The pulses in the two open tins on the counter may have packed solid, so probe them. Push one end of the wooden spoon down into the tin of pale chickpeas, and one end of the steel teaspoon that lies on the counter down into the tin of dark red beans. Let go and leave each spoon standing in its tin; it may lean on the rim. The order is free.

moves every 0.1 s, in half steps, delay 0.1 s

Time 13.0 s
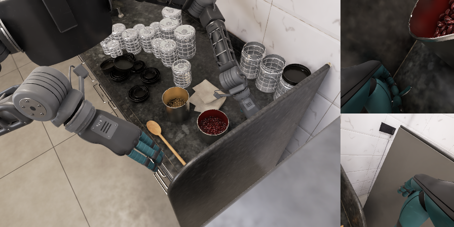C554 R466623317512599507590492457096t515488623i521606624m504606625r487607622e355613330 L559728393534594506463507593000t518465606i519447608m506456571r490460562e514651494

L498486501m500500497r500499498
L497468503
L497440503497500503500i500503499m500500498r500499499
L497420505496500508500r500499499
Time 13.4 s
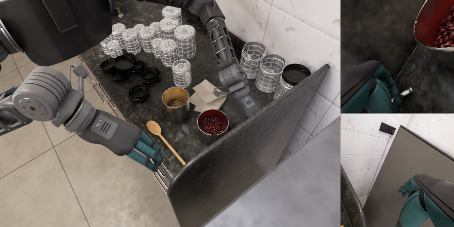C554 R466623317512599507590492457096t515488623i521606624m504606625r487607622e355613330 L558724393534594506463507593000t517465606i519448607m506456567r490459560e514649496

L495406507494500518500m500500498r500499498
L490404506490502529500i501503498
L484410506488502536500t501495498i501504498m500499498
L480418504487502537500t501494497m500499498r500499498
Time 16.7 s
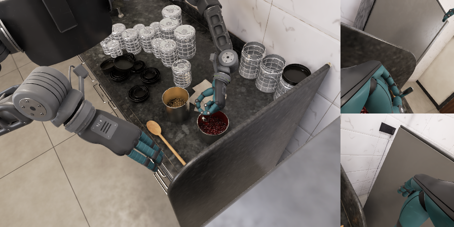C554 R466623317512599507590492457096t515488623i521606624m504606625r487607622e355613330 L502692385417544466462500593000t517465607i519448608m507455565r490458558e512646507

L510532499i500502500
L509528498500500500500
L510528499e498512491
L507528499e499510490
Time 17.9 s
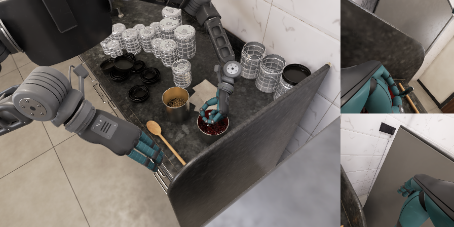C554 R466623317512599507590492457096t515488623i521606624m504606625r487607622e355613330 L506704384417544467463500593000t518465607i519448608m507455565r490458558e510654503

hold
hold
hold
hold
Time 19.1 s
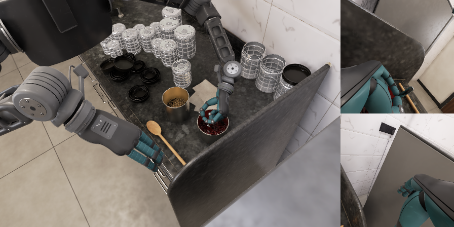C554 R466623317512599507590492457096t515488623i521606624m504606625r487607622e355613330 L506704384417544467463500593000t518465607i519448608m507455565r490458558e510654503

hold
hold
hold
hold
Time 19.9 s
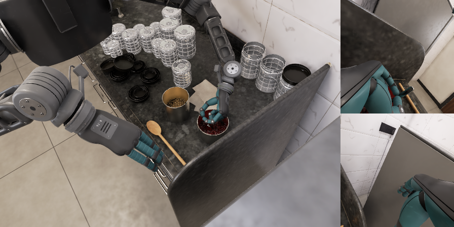C554 R466623317512599507590492457096t515488623i521606624m504606625r487607622e355613330 L506704384417544467463500593000t518465607i519448608m507455565r490458558e510654503

hold
hold
hold
hold
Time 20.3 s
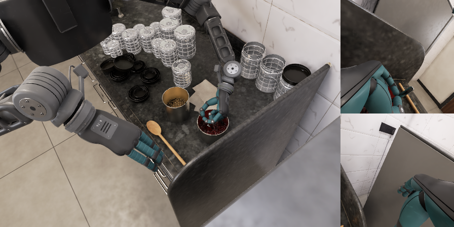C554 R466623317512599507590492457096t515488623i521606624m504606625r487607622e355613330 L506704384417544467463500593000t518465607i519448608m507455565r490458558e510654503

hold
hold
hold
hold
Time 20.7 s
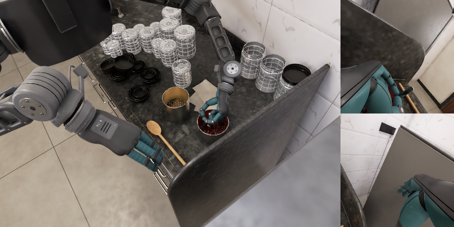C554 R466623317512599507590492457096t515488623i521606624m504606625r487607622e355613330 L506704384417544467463500593000t518465607i519448608m507455565r490458558e510654503

hold
hold
hold
hold
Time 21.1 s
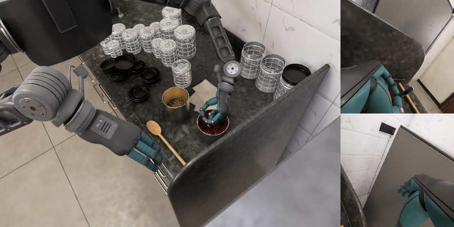C554 R466623317512599507590492457096t515488623i521606624m504606625r487607622e355613330 L506704384417544467463500593000t518465607i519448608m507455565r490458558e510654503

hold
hold
hold
hold
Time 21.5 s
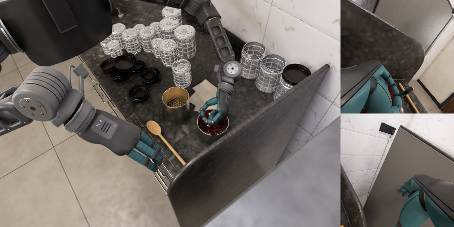C554 R466623317512599507590492457096t515488623i521606624m504606625r487607622e355613330 L506704384417544467463500593000t518465607i519448608m507455565r490458558e510654503

hold
hold
hold
hold
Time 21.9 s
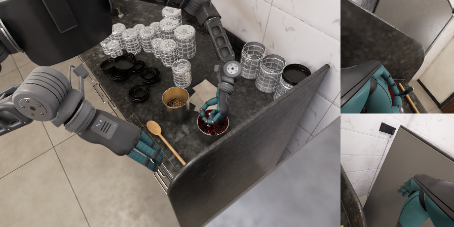C554 R466623317512599507590492457096t515488623i521606624m504606625r487607622e355613330 L506704384417544467463500593000t518465607i519448608m507455565r490458558e510654503

hold
hold
hold
hold
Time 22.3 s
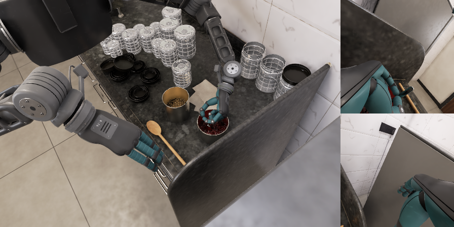C554 R466623317512599507590492457096t515488623i521606624m504606625r487607622e355613330 L506704384417544467463500593000t518465607i519448608m507455565r490458558e510654503

hold
Lt500496497i500502499
Lt500499499i500501500
Lt500501500i500499500
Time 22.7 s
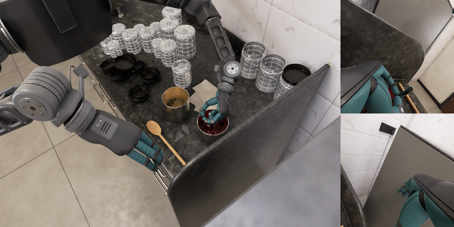C554 R466623317512599507590492457096t515488623i521606624m504606625r487607622e355613330 L506704384417544467463500593000t518465607i519448608m507455565r490458558e510654503

Lt500503500i499497500
Lt500505501i499495500
Lt500508500i499488500m500500502r500501503
Lt500503500r500501505
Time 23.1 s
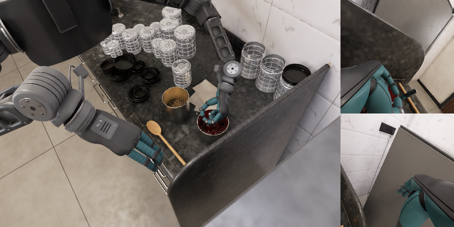C554 R466623317512599507590492457096t515488623i521606624m504606625r487607622e355613330 L506704384417544467463500593002t517468607i519445608m507455565r490458558e510654503

Lm500502505r500502506
L500498500m500501507r500501505
L511492504
L525484511m500500504r500500502
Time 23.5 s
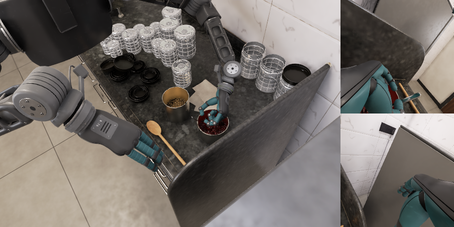C554 R466623317512599507590492457096t515488623i521606624m504606625r487607622e355613330 L506704384417544467463500593010t517471607i518435608m507457570r490460564e510654503

L540472516
L551460520502500499500r500500501
L552454522505500488500
L546454521511500475500
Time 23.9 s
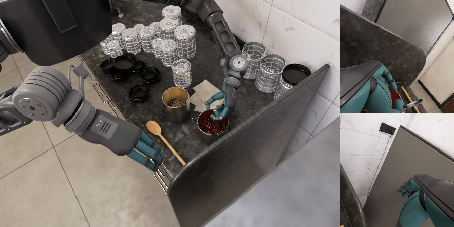C554 R466623317512599507590492457096t515488623i521606624m504606625r487607622e355613330 L513698388417545467463500593010t517471607i518435608m507457574r490460566e511650504

L544450521513500469500
L545450523512500467500
L549446527513500469500
L551444530513500469500
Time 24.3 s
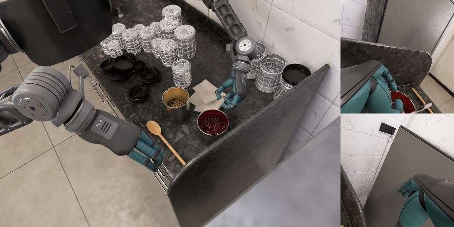C554 R466623317512599507590492457096t515488623i521606624m504606625r487607622e355613330 L524689393428563471462500593010t517471607i518435608m507457574r490460566e515638509

L556442536513502469500
L559442539513502471500
L556448536511500475500
L548458533509500480500
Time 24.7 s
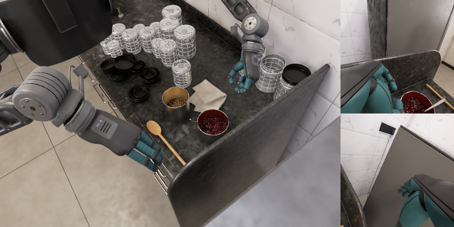C554 R466623317512599507590492457096t515488623i521606624m504606625r487607622e355613330 L536677401445580478463500593010t517471607i518435608m507457574r490460566e515626513

L537470526506500485500
L525480518504500492500
L515488508502500496500
hold
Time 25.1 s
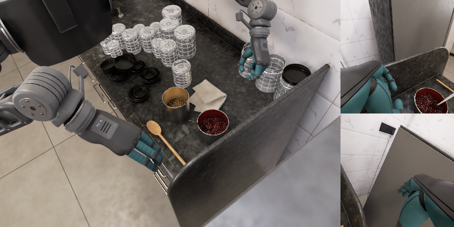C554 R466623317512599507590492457096t515488623i521606624m504606625r487607622e355613330 L545670406454587482463500593010t517471607i518435608m507457574r490460566e514621516

L500500500
hold
hold
hold
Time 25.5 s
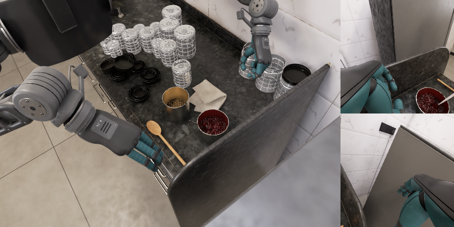C554 R466623317512599507590492457096t515488623i521606624m504606625r487607622e355613330 L546670407455587482463500593010t517471607i518435608m507457574r490460566e514621516

hold
hold
hold
hold
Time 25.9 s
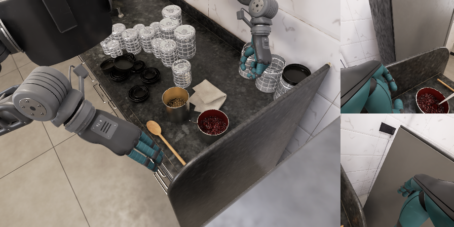C554 R466623317512599507590492457096t515488623i521606624m504606625r487607622e355613330 L546670407455587482463500593010t517471607i518435608m507457574r490460566e514621516

hold
hold
Rm500497500
Ri498500500m500480498r500487501
Ri496500500m501453483r500460494
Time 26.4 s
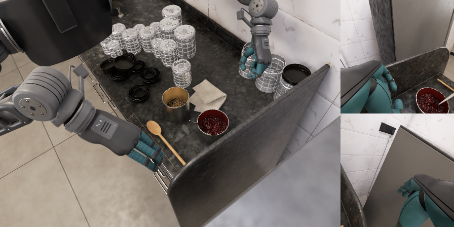C554 R466623317512599507590492457096t515488623i521606624m504606625r487607622e355613330 L546670407455587482463500593010t517471607i518435608m507457574r490460566e514621516

Ri495500500m502444459r502439468
Rm502460454r503448451
Ri498500500m501484466r503475452
Rr501495473
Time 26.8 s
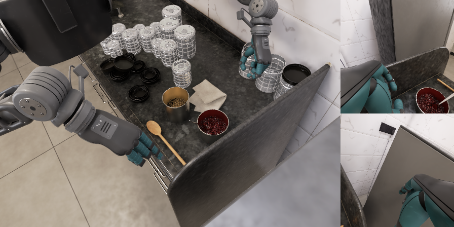C554 R466623317512599507590492457073t515488623i516605624m505547589r489545593e355613330 L546670407455587482463500593010t517471607i518435608m507457574r490460566e514621516

Rr500501491
Rt500502501i499498501r500500497
R501510510500498500500t500512501i499489501
R502524522497494500500i500488501
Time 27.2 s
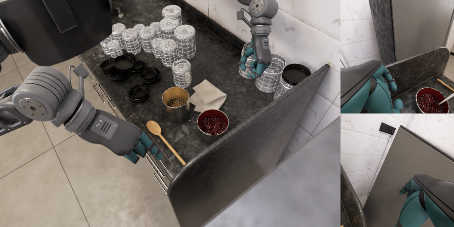C554 R466623317512599507590492457071t515488623i515605624m506544575r490541567e355613330 L546670407455587482463500593010t517471607i518435608m507457574r490460566e514621516

R502544537494488499500t500513501i500488499
R504558551493484501500i500489490
R506572563491482502500t500503498i501486483
R505582569490478501500t500506493i501489484
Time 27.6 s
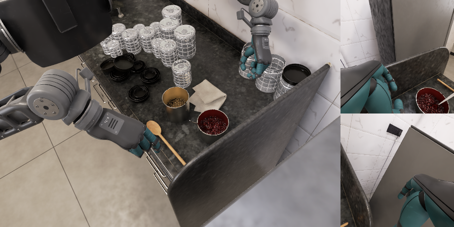C554 R466631324512599505593491464048t515503625i515588623m506544574r490540566e353618330 L546670407455587482463500593010t517471607i518435608m507457574r490460566e514621516

R504586570490476501500t500510486i501490491
R504586570488476502500t500511484i501490498
R506586570488476502500t501510487i501495500
R505588569488474502500t501510494i501495500
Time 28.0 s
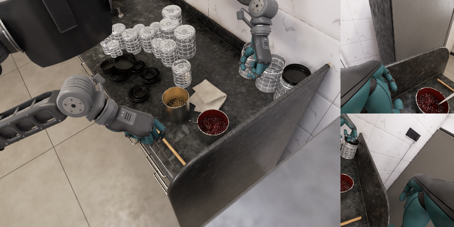C554 R467649338510599498598489481030t516513613i517573608m506544574r490540566e351626330 L546670407455587482463500593010t517471607i518435608m507457574r490460566e514621516

R504590567487474500500t501510498i500497500
R504590564487472500500t500504500
R504592564488470502500t500501500i500498500
R503592563487470500500t500501500
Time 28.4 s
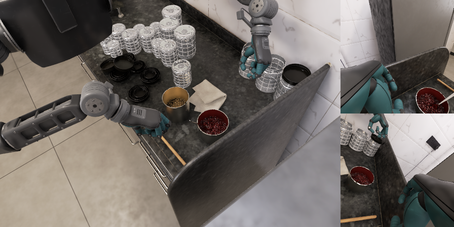C554 R468668352511599490599489501017t517524607i517568608m506544574r490540566e352634331 L546670407455587482463500593010t517471607i518435608m507457574r490460566e514621516

R503594560486468502500t501503500
R503596557486468502500t500502499i500497499e521504506
R504594551484466500500t500500499i500499500e528476500
R502590543483466501500t500501500e537458498
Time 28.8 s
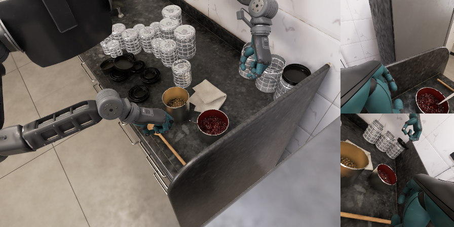C554 R469689365513598483596492525015t517526607i517567608m506544574r490540566e355639334 L546670407455587482463500593010t517471607i518435608m507457574r490460566e514621515

R499588537484466503500i500501500e544464503
R502582530486466502500e548466507
R501578526487472500500e549474512
R500574518490480501500e547488516
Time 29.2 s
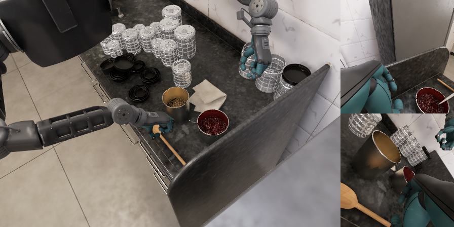C554 R470708373517595475587497550014t517527607i517567608m506544574r490540566e365632334 L546670407455587482463500593010t517471607i518435608m507457574r490460566e514621515

R499564511496488501500e534494513
R501546504e525500511
R500526500e514502507
R498510501500500500500
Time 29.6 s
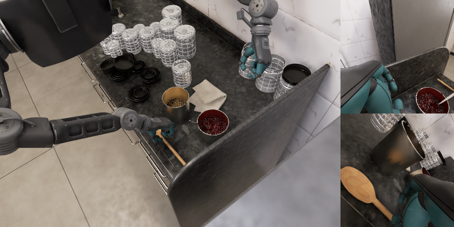C554 R470721376520594472581500558014t517527607i517567608m506544574r490540566e372630337 L546670407455587482463500593010t517471607i518435608m507457574r490460566e514621515

R500502500
R500500500
hold
hold
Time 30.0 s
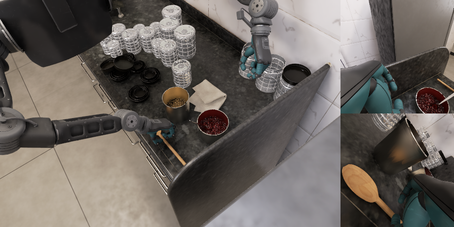C554 R470723376520594472581500558014t517527607i517567608m506544574r490540566e373630337 L546670407455587482463500593010t517471607i518435608m507457574r490460566e514621515

hold
hold
hold
hold
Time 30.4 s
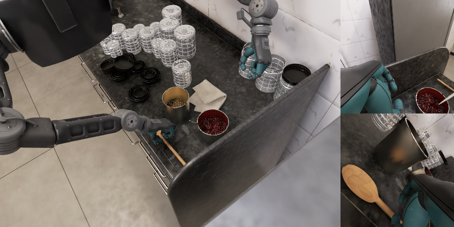C554 R470722376520594472581500558014t517527607i517567608m506544574r490540566e373630337 L546670407455587482463500593010t517471607i518435608m507457574r490460566e514621515

hold
hold
R498502501
R496506501e499496498
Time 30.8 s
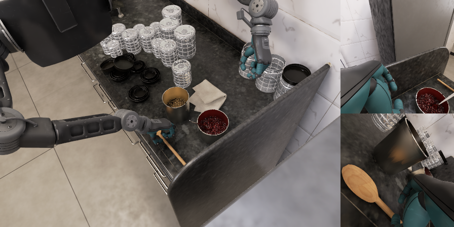C554 R470722376520594472581500558014t517527607i517567608m506544574r490540566e373630337 L546670407455587482463500593010t517471607i518435608m507457574r490460566e514621515

R494508499e503498500
R497510500e504498502
R497512500e504500502
R498512501e501504502
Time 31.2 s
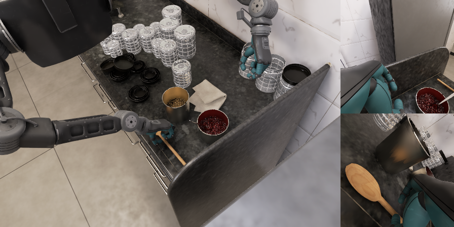C554 R469724376520594472581500558014t517527607i517567608m506544574r490540566e373630337 L546670407455587482463500593010t517471607i518435608m507457574r490460566e514621516

R498512501e503510503
R498512501e503508503
R500512500
R500510500
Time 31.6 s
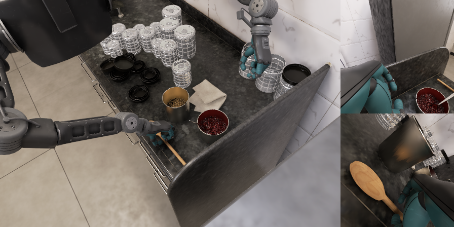C554 R469727376520594472581500558014t517527607i517567608m506544574r490540566e374631338 L546670407455587482463500593010t517471607i518435608m507457574r490460566e514621516

R500512500
R500512500
R500500500
hold
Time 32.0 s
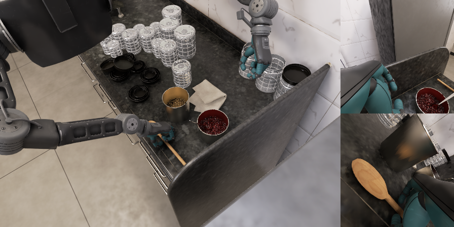C554 R469728376520594472581500558014t517527606i518567607m506544574r490540566e374633338 L546670407455587482463500593010t517471607i518435608m507457574r490460566e514621515

hold
hold
hold
hold
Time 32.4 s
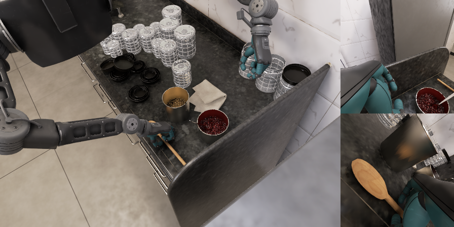C554 R469728376520594472581500558014t517527607i517567607m506544574r490540566e374632338 L546670407455587482463500593010t517471607i518435608m507457574r490460566e514621515

Rt501504500i500497501
Rt500505500i500495501
hold
Rt500503500i501495500
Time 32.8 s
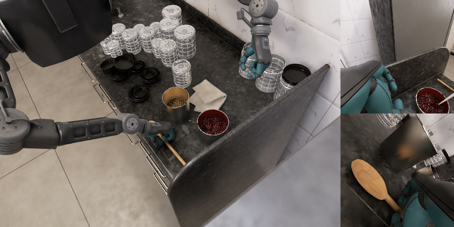C554 R469728376520594472581500558010t517529607i517566608m506544574r490540566e374632338 L546670407455587482463500593010t517471607i518435608m507457574r490460566e514621516

Ri501494500
hold
Rt500502500i500495500
Rt500503500i500495500
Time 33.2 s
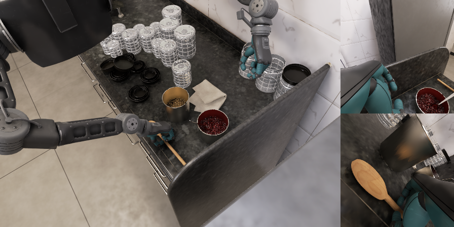C554 R469728376520594472581500558004t517532607i518560608m506544574r490540566e374632338 L546670407455587482463500593010t517471607i518435608m507457574r490460566e514621515

Ri500495500
Rt500498500i500499500
Rt501501498i501498498m500500499
Rt501505497i501495497m501500497r500500497
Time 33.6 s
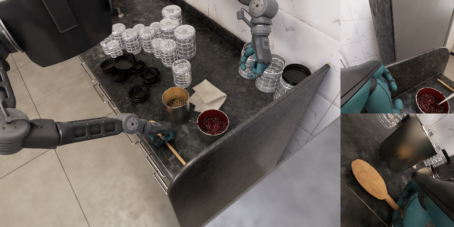C554 R469728376520594472581500558002t517533607i518557608m506544574r490540566e374632338 L546670407455587482463500593010t517471607i518435608m507457574r490460566e514621516

Rt501508496i501493496
Rm500500497r500500497
Rt500505498i501495498m500500497r500500497
Rt500502499i501497499m500500497
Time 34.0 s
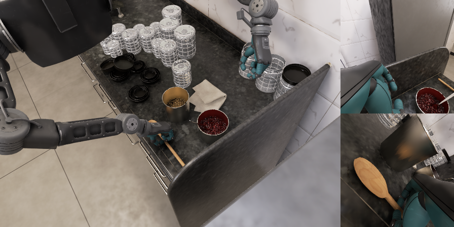C554 R469728376520594472581500558000t518535606i519556607m507544571r490540563e374632338 L546670407455587482463500593010t517471607i518435608m507457574r490460566e514621515

Rm500500497r500500497
Rm500500497r500501497
Ri500497499m500500497
R498488501
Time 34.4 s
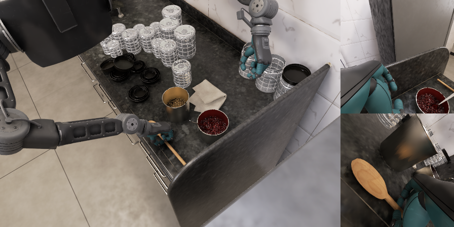C554 R469728376520594472581500558001t518534606i519556607m506544567r490541559e374632338 L546670407455587482463500593010t517471607i518435608m507457574r490460566e514621515

R498468501
R502446499
R502430499
R502414499503502500500
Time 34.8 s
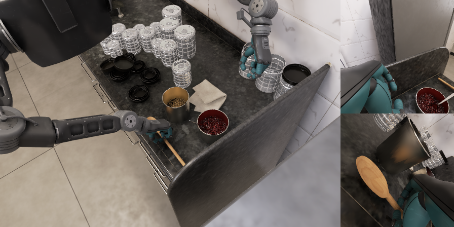C554 R469722376520594472581500558001t518534606i519556608m507544565r490541558e373627337 L546670407455587482463500593010t517471607i518435608m507457574r490460566e514621516

R503402500510506502500
R503394500517510502500t500503499i501496498m500501500r500501500
R504392502523514502500
R504394505527516504500
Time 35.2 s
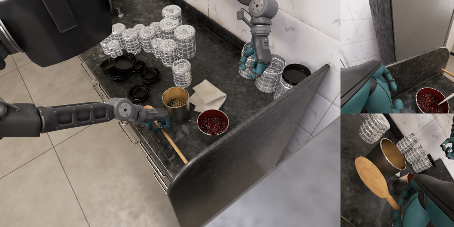C554 R469702376519596478583497555001t518534606i519556608m507544565r490542558e372610336 L546670407455587482463500593010t517471607i518435608m507457574r490460566e514621516

R506396508531518503500
R507404512531518503500
R508412516531518503500
R511422522531518503500
